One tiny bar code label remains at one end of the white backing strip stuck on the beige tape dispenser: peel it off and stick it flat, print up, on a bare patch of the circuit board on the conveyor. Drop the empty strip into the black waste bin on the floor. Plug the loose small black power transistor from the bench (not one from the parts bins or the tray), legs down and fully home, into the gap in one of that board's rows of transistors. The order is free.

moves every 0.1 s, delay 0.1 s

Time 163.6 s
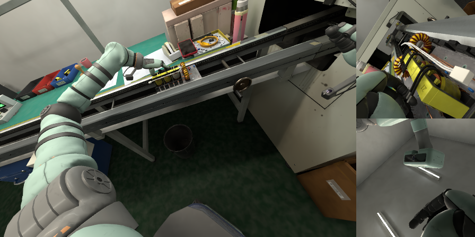C552 R562537306435453559466448422009t513524604i513555605m506536562e601571227 L466581372517598515403519485014t514480591i515444592m505463563e396549304

L500498495496500499500t500498500
L500499496496500499500
hold
L500498498499500500500t500499500
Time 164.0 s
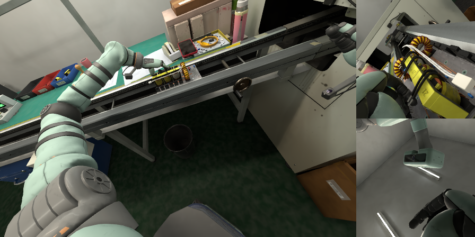C552 R563537306435453560466448422009t513524604i513555605m506536562e601571227 L467581371518598509403519484013t514479590i515444592m505463563e397549304

hold
hold
hold
L499499497
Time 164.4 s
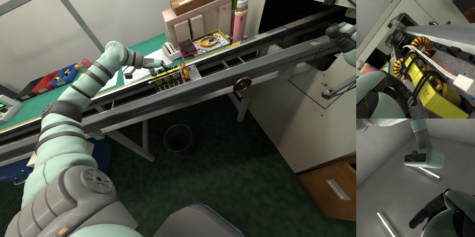C552 R563537306435453560466448422009t513524604i513555605m506536562e601571227 L467581371518598508403519484012t514478590i515444592m505463563e397549304

L500500497
L500500497
L500501498
L499501499496500499500
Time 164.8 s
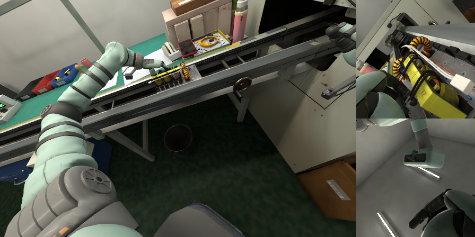C552 R563537306435453560466448422009t513524604i513555605m506536562e601571227 L467581370518598509403519484012t514478590i515444592m505463563e397550304

L499500499492500499500
L500500500491500499500t501500501
L500500500491500498500
L500500500490500498500
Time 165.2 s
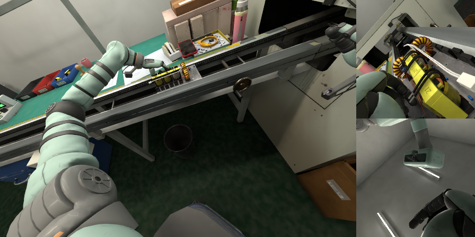C552 R563537306435453560466448422009t513524604i513555605m506536562e601571227 L467582371519598499403519482011t514477590i515444592m505463563e399550306

L500500500490500498500
Lt500501501
L500500499
hold
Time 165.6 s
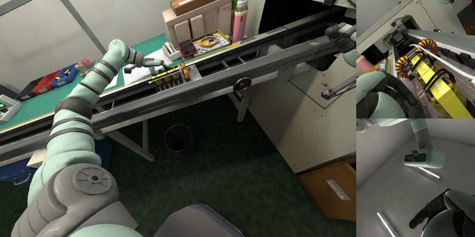C552 R563537306435453560466448422009t513524604i513555605m506536562e601571227 L467581371521597487404519480011t515477590i515444592m505464563e403552309

hold
hold
L500498498t499502501
L500496498
